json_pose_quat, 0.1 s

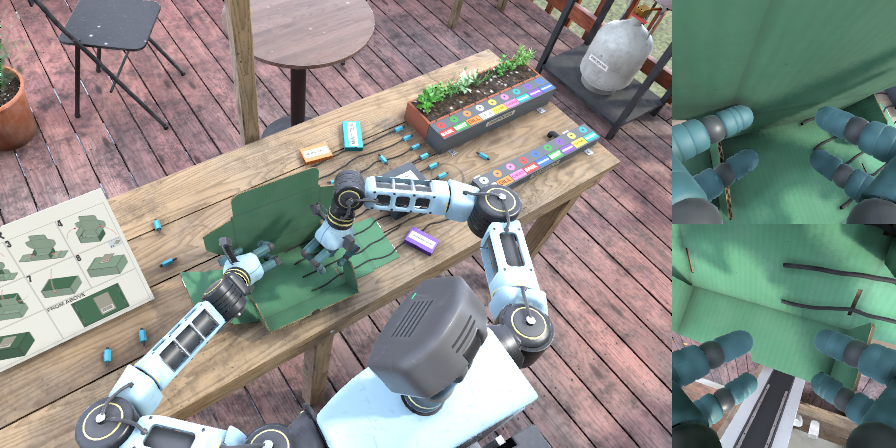R 449 -54 99, -18 29 -94, 15 -94 -32, 39, tips 19 -28 112, 19 28 112, -19 28 112, -19 -28 112. L 556 79 97, 66 -53 -53, -33 -84 43, 39, tips 19 28 112, 19 -28 112, -19 -27 112, -19 28 112. Base. Camera -77 274 1171, 48 -31 -82, -46 -88 7
{"right": {"position": [0.449, -0.054, 0.099], "rotation": [0.155, -0.981, -0.088, 0.077], "gripper": 0.039, "thumb": [0.019, -0.028, 0.112], "index": [0.019, 0.028, 0.112], "middle": [-0.019, 0.028, 0.112], "ring": [-0.019, -0.028, 0.112]}, "left": {"position": [0.556, 0.079, 0.097], "rotation": [0.275, 0.872, -0.066, 0.398], "gripper": 0.039, "thumb": [0.019, 0.028, 0.112], "index": [0.019, -0.028, 0.112], "middle": [-0.019, -0.027, 0.112], "ring": [-0.019, 0.028, 0.112]}, "base": [0.000, 0.000, 0.000]}

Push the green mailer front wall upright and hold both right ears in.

{"right": {"position": [0.410, -0.067, 0.125], "rotation": [0.300, -0.939, -0.063, 0.158], "index": [0.019, 0.028, 0.113]}, "left": {"position": [0.559, 0.080, 0.090], "rotation": [0.282, 0.870, -0.061, 0.399], "gripper": 0.041, "index": [0.019, -0.030, 0.113], "middle": [-0.019, -0.037, 0.115], "ring": [-0.019, 0.027, 0.113]}}
